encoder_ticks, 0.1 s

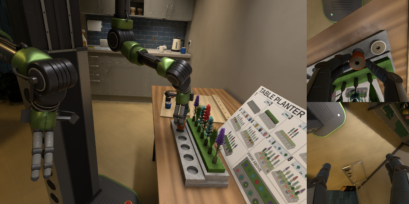R joints -2 -41 117 1 -107 34, 137 -267 119, 7 -35 -93, 89 -40 22, 126, tips 0 -75 146, 12 74 147, -12 74 147. L joints -16 -12 94 -39 -88 -73, 385 205 86, 7 -3 -100, 6 100 -2, 30, tips 0 24 145, 12 -23 146, -12 -23 146. Torso joints 828. Base. Camera 542 -451 453, -38 83 -40, 89 44 6
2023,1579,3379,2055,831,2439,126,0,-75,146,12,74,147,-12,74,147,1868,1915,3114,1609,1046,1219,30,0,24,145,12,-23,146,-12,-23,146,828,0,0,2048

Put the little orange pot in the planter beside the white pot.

2023,1579,3379,2055,831,2440,126,0,-75,146,12,74,147,-12,74,147,1874,1916,3109,1616,1057,1212,15,0,11,141,12,-12,143,-12,-10,142,828,0,0,2048
